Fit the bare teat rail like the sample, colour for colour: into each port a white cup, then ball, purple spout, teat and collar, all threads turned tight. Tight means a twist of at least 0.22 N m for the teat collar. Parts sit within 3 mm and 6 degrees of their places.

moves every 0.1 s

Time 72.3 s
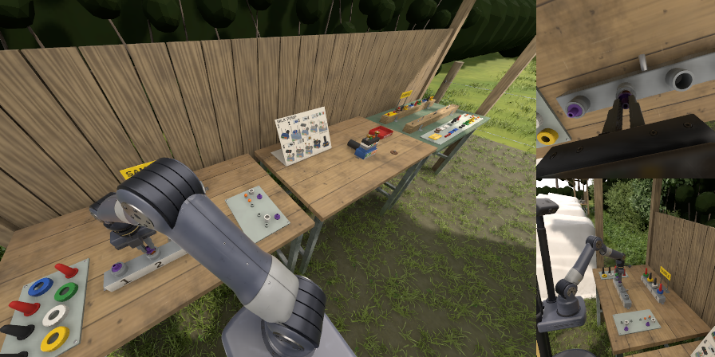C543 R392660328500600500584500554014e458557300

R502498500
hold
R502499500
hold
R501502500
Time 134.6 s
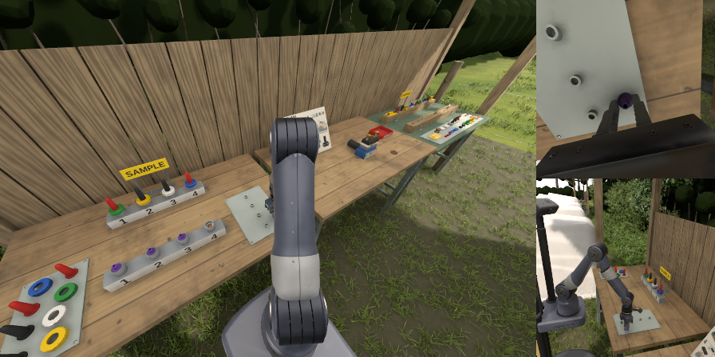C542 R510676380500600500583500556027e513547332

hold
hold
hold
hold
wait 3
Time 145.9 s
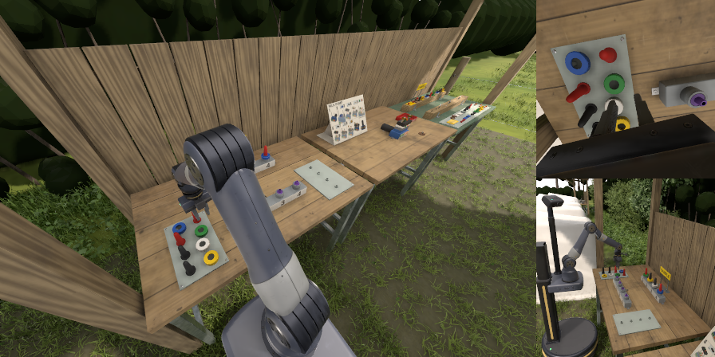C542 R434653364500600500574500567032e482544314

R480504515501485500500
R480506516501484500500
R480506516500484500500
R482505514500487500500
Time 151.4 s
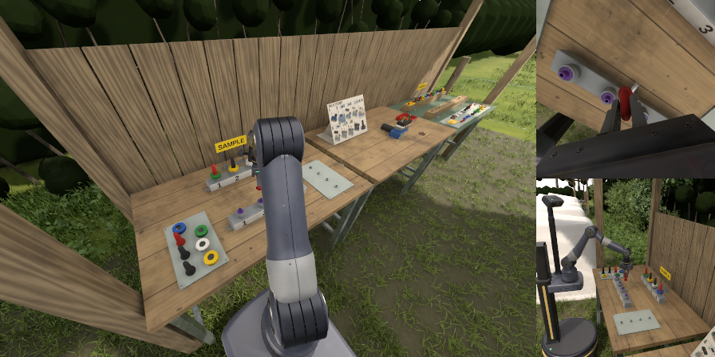C542 R496644405500600500508500600018e508547330

R550493518500494500500
R550494517500493500500
R549495517501493500500
R548495517501494499500
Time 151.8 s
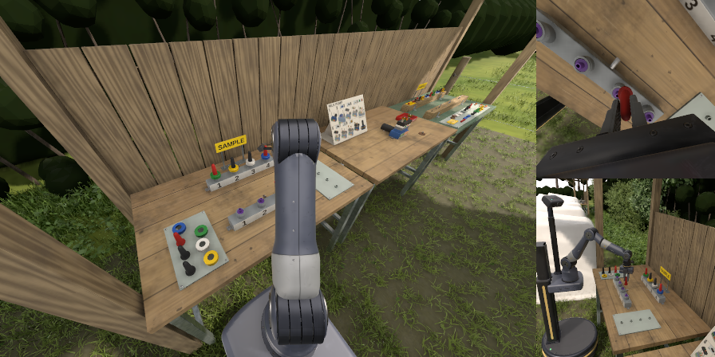C542 R517642413499600500498500600018e517549335

R546495517500494499500
R541497515500495500500
R535497512500496500500
R528498509500496500500
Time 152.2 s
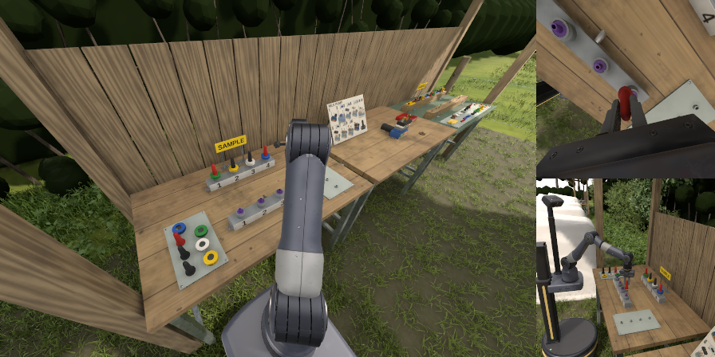C542 R534641419499600499491500600018e525554339

R522499507
R514500504501498499500
R508500502
hold
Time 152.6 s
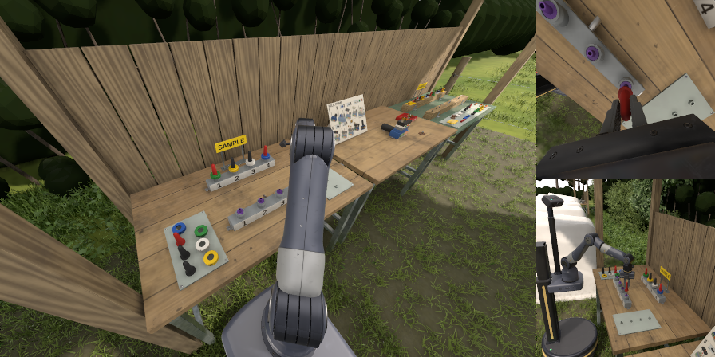C542 R540641421500600500488500599018e528556341

hold
R500499499
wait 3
R499499499
R498499499
hold
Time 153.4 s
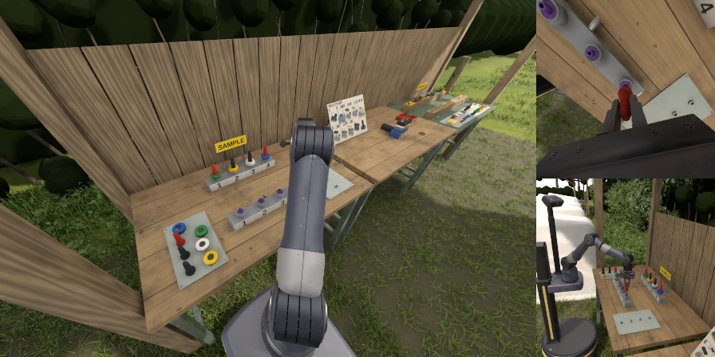C542 R540641421500600500488500599018e528556341

hold
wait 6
R500502499
R500505499
R501510499
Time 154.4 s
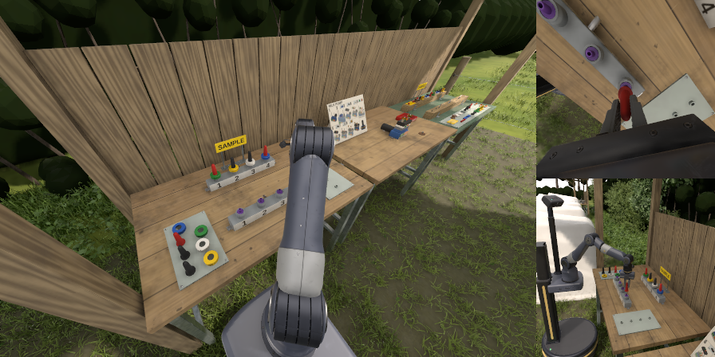C542 R540642421500600500488500599018e528557342

R501514499
R501515500
R500514499
R500513499
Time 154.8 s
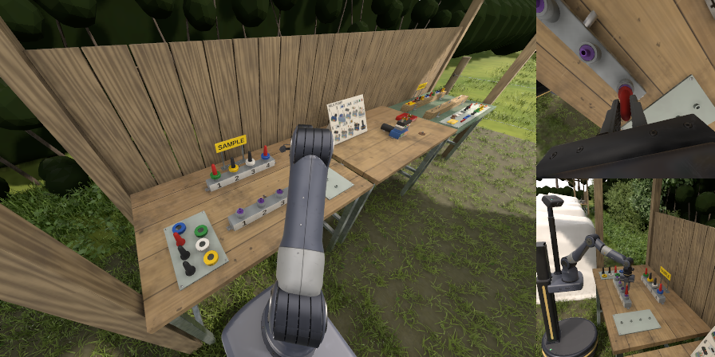C542 R540649421500600500488500599018e529559343

R500510499
R500509499
R500509499
hold
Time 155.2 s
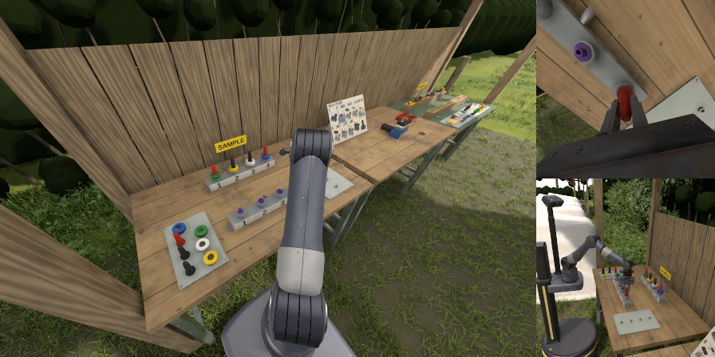C542 R540653421500600500488500599020e529560344

R500499499500500501505
hold
R500499499500500500500
hold
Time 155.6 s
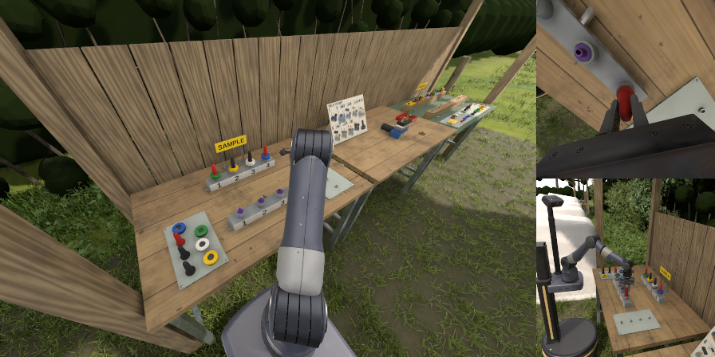C542 R540653421499600500488500599021e529560344

hold
R500499499500500500540
R500499499500500500540
R500499499500500500540
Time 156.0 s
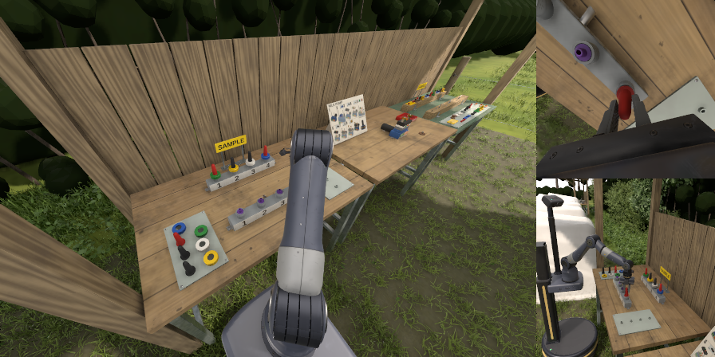C542 R540653421500600500488500599030e529560344

R500499499500500500538
hold
hold
hold
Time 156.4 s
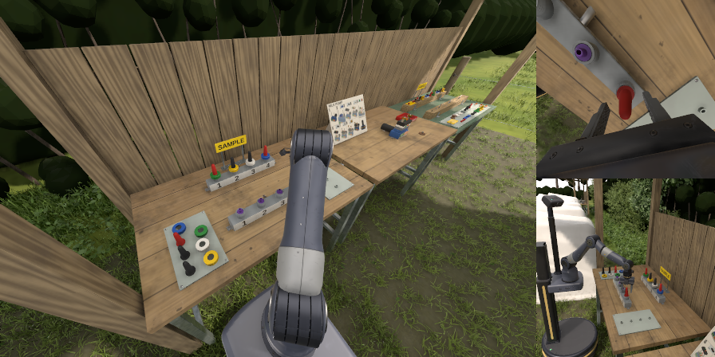C542 R540653421500600500488500599066e529560344

hold
R500498499
R500495499
R500488499
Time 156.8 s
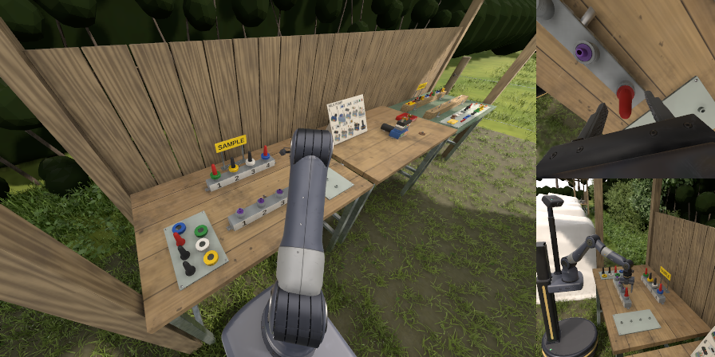C542 R540652421500600500488500599068e529560344

R500481499
R498476499
R494473497500499500500
R486474493500498500500
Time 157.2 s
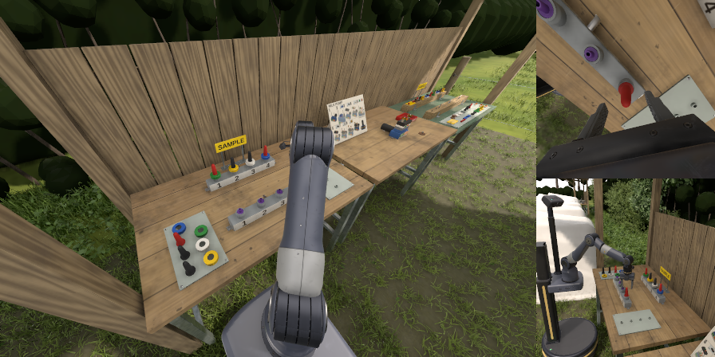C542 R539643421500600500488500599068e528557341

R477478489500496500500
R468485485500495500500
R460492483500494500500
R455498480500493500500
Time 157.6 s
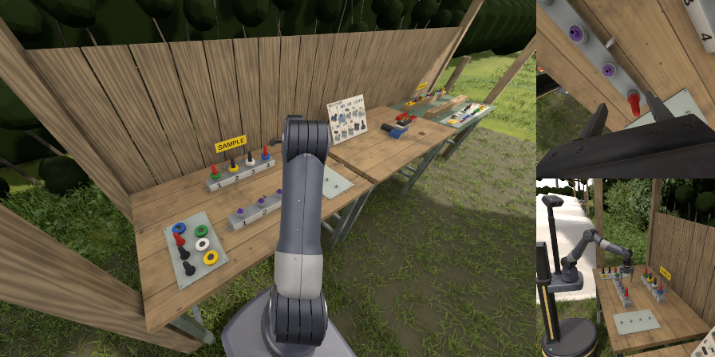C542 R525636415500600500480500598068e522550335

R452503479500492500500
R450506478500492500500
R451508479500492500500
R451510479500492501500
